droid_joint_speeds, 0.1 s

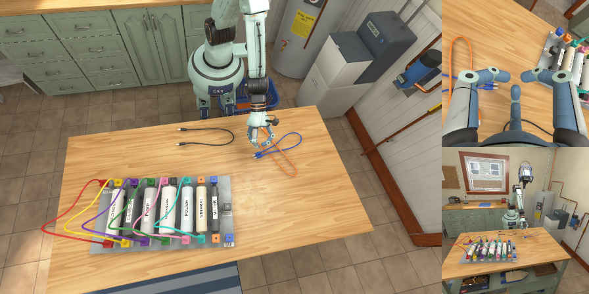R joints -11 19 128 32 -21 72, 542 65 163, 72 -3 -69, -8 -100 -4, 20, tips 0 -18 133, 15 9 133, -15 9 133. Torso joints 304. Base. Camera 884 -197 937, -42 12 -90, 19 98 4

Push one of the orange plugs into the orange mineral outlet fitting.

[0.04, -0.18, -0.02, -0.17, 1.22, -0.10, 0.86, 0.000, 0.000, 0.000, 0.000, 0.000, 0.000, 0.000, 0.000, 0.000, 0.000, 0.000, 0.000, 0.00]
